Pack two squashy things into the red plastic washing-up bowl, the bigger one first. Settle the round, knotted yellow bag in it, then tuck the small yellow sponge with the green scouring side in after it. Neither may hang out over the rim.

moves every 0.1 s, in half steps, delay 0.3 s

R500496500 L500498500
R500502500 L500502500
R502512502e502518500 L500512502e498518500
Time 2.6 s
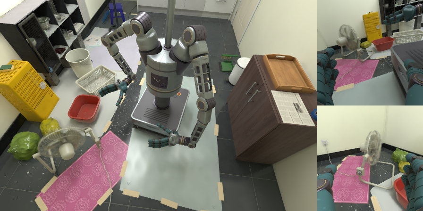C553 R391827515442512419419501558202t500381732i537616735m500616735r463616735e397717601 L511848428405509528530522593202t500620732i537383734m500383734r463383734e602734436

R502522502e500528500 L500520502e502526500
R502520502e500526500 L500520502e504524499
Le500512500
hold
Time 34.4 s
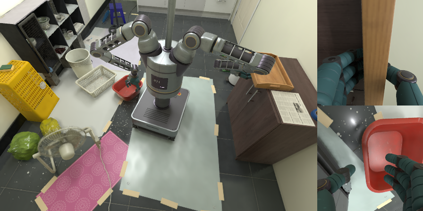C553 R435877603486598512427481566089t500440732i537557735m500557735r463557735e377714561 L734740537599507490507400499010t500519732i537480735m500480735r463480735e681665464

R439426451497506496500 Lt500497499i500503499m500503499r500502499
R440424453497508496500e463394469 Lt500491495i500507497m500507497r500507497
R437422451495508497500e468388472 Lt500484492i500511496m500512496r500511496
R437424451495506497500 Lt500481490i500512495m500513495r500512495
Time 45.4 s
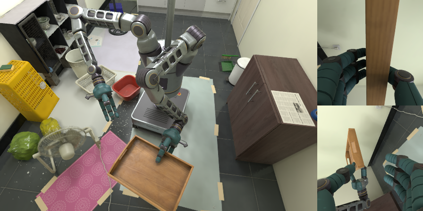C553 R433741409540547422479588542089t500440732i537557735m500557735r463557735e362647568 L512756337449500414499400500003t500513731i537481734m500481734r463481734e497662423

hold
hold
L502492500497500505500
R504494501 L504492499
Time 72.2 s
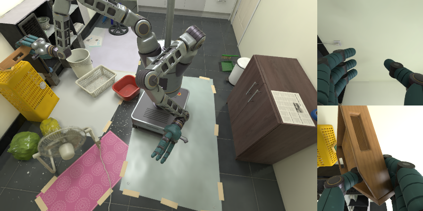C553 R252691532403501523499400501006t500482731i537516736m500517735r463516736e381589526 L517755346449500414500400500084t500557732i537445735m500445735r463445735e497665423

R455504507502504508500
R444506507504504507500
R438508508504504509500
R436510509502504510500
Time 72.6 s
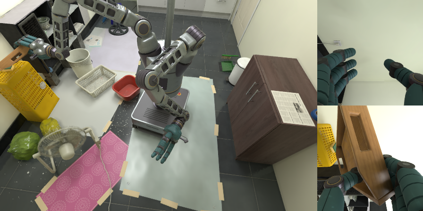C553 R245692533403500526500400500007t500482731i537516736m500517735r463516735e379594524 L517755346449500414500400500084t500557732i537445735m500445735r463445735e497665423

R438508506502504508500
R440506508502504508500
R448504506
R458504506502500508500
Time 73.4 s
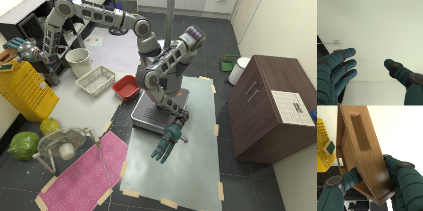C553 R221699536405498531502400499007t500482731i537516736m500517735r463516735e370612522 L517755346449500414500400500084t500557732i537445735m500445735r463445735e498665423

hold
hold
R503492504
R503494505
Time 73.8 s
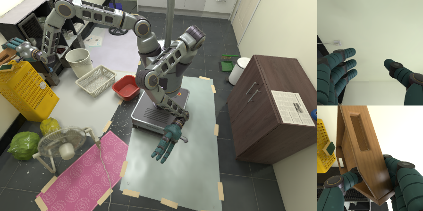C553 R220698536405499531501400500007t500482731i537516736m500517735r463516735e370612522 L517755346449500414500400500084t500557732i537445735m500445735r463445735e498665423

R504494507
hold
hold
hold
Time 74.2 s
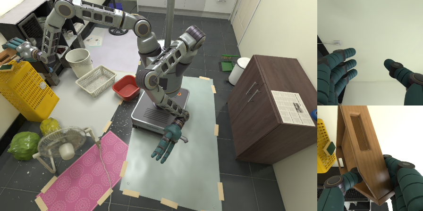C553 R220699537405499531501400500007t500482731i537516736m500517735r463516735e370612522 L517755346449500414500400500084t500557732i537445735m500445735r463445735e498665423

R502494502504500507500
R505498503t500520493i500486494r500486494
R505504503
R505508505
R505514507502500510500
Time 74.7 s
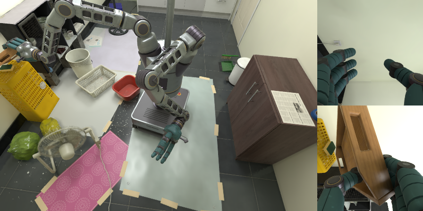C553 R220700537405499531501400499007t500482731i537516736m500517735r463516735e370612522 L517755346449500414500400500084t500557732i537445735m500445735r463445735e498665423

R507518507
R507520507
R507518507504498507500
R505512507
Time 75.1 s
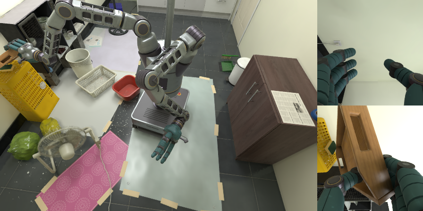C553 R221703538405498531502400499007t500482731i537516736m500517735r463516735e369616522 L517755346449500414500400500084t500557732i537445735m500445735r463445735e498665423

R507510505e495520505
R515502501e499510504
R525496503e504500499
R545496501
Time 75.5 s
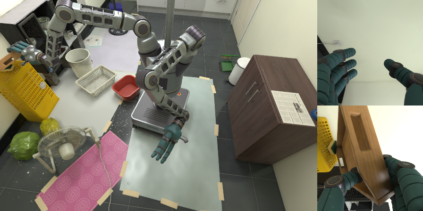C553 R222708538405497530502400499006t500482731i537516736m500517735r463516735e368619522 L517755346449500414500400500084t500557732i537445735m500445735r463445735e498665423

R561490500
R579492498
R589490498
R595490497
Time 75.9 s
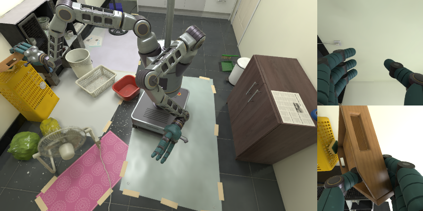C553 R229709538405497530503400499006t500482731i537516736m500516735r463516735e369616522 L517755346449500414500400500084t500557732i537445735m500445735r463445735e498665423

R597490497
R597492497
R595492497
R592492500
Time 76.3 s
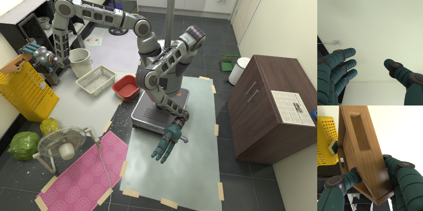C553 R248709538404497529503400499006t500482731i537516736m500517735r463516735e372608520 L517755346449500414500400500084t500557732i537445735m500445735r463445735e498665423

R587492499e507486493
R573490500
R557492501t500519492i500485493m500486494r500485493
R531492502
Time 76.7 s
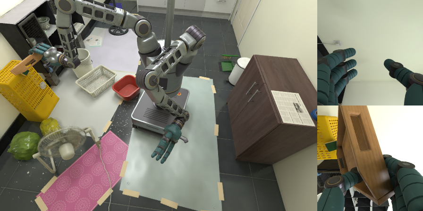C553 R270709536404499529501400499007t500482731i537516736m500517735r463516735e375602519 L517755346449500414500400500084t500557732i537445735m500445735r463445735e497665423

hold
hold
hold
hold
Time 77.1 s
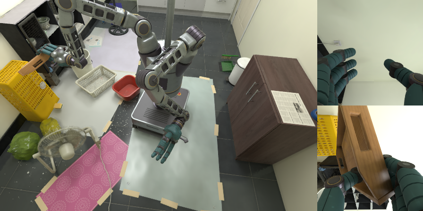C553 R278709537405499530501400499007t500482731i537516736m500517735r463516735e376601519 L517755346449500414500400500084t500557732i537445735m500445735r463445735e497665423

hold
hold
hold
hold
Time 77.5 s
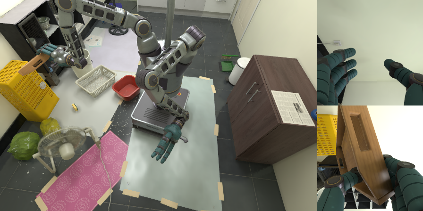C553 R278709536405498530501400499007t500482731i537516736m500517735r463516735e376601518 L517755346449500414500400500084t500557732i537445735m500445735r463445735e497665423

hold
hold
hold
hold
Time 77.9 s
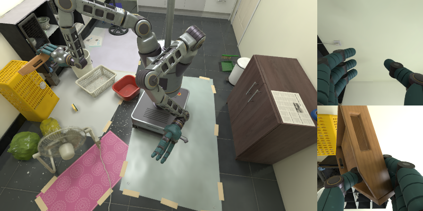C553 R278709536405498530501400499007t500482731i537516736m500517735r463516735e376601518 L517755346449500414500400500084t500557732i537445735m500445735r463445735e497665423

hold
R510494500
R521498502504498507500
R528514507507494505500
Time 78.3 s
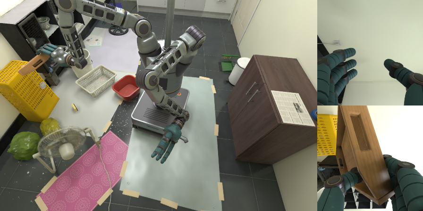C553 R278709536405498530501400499007t500482731i537516736m500517735r463516735e376601518 L517755346449500414500400500084t500557732i537445735m500445735r463445735e497665423

R530532516509490502500
R526554527512484500500
R519570535516478497500
R515584542517474495500e463570520
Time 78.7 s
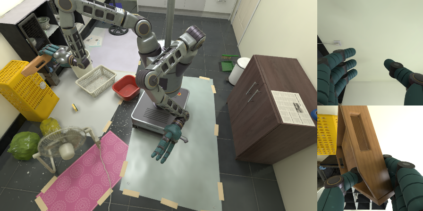C553 R283715538403500525499400496007t500482731i537516736m500517735r463516735e375604518 L517755346449500414500400500084t500557732i537445735m500445735r463445735e497665423

R511590545519472494500e462578526
R509592547519472494500e465584521
R507592545517472495500e469586516
R506592542517474493500e471584518 L502498500
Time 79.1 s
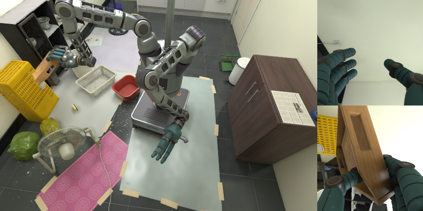C553 R285732544401507508492401485007t500482731i537516736m500517735r463516735e369617522 L517755346449500414500400500084t500557732i537445735m500445735r463445735e497665423

R508590539517476493500e475582519
R508586531513482495500e482578510
R508586519509490496500e488576500
R504582501506500499500e493564493
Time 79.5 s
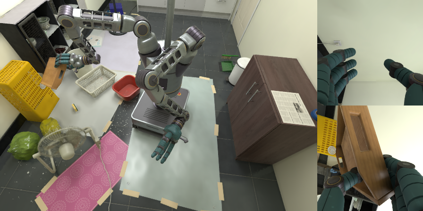C553 R286753552402516489487405471007t500481731i537515735m500516735r463516735e363634527 L517755346449500414500400500084t500557732i537445735m500445735r463445735e498665423

R504578489504508499500e497558486
R505580483500514500500e500554478
R504578477500516500500e503554475
R503574475500514500500e505554475
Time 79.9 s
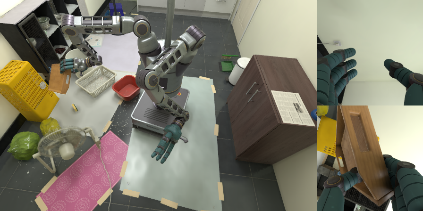C553 R287775552404524487482408466007t500481731i537515735m500516735r463516735e362649528 L517756346449500414500400500084t500557732i537445735m500445735r463445735e498665423

R505574476498514500500e507554474
R505578476498514500500e508556478 L502500502
R505578475500514500500e510556480
R503576475500514500500e512556479
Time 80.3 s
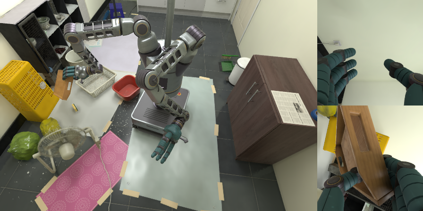C553 R286791548404526496476408469007t500481731i537515735m500516735r463516735e362661524 L517756346449500414500400500084t500557732i537445735m500445735r463445735e498665423

R505576476500514500500e515556481
R505572476500514500500e515556485
R504566477500512500500t500519493i500486494r500485493e516548487
R504556481498510500500e516542487
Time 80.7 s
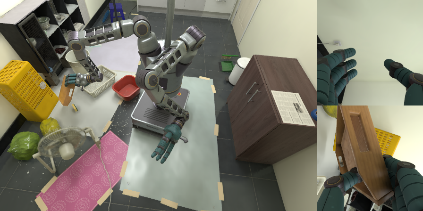C553 R286811543405530507469409473007t500481731i537515735m500516735r463516735e365674521 L517755346449500414500400500084t500557732i537445735m500445735r463445735e497665423

R505542485498506502500e514534489
R505520493500504502500e509516492
R502500498e505502495
Re501496496
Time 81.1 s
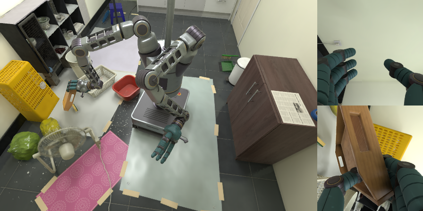C553 R287824539406533513465409476007t500481731i537515735m500516735r463516735e368685519 L517755346449500414500400500084t500557732i537445735m500445735r463445735e497665423

hold
hold
hold
R499496504501498504500 L502496502
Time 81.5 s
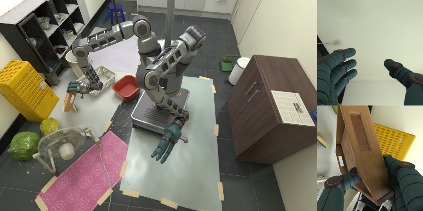C553 R287824539407534513464410477007t500481731i537515735m500516735r463516735e368684518 L517755346449500414500400500084t500557732i537445735m500445735r463445735e497665423

R494502509501496504500
R487510517500494502500
R480516522500494500500
R477524529500492498500
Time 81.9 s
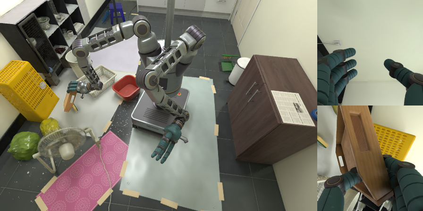C553 R285826540407534511464410476007t500481731i537515735m500516735r463516735e368685519 L517755346449500414500400500084t500557732i537445735m500445735r463445735e497665423

R475528529500492498500
R478530525498492498500
R484530520498494498500
R490530510500496500500
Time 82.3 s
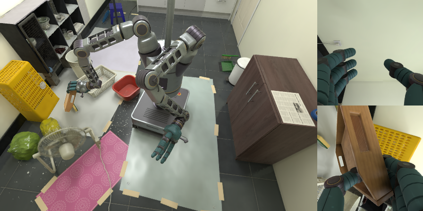C553 R280833546408538506462411475007t500481732i537515735m500516735r463516735e368689525 L517755346449500414500400500084t500557732i537445735m500445735r463445735e497665423

R495528505
R498526502500500502500
R498522502
R500518502
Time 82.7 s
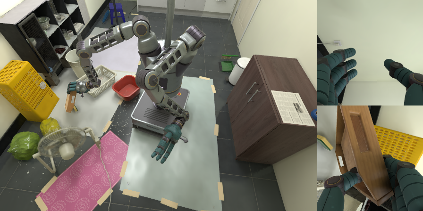C553 R277841547409541503460412475007t500481732i537515735m500516735r463516735e369696529 L517755346449500414500400500084t500557732i537445735m500445735r463445735e497665423

R502512500
R506508499
R507506496500500502500
R517502493
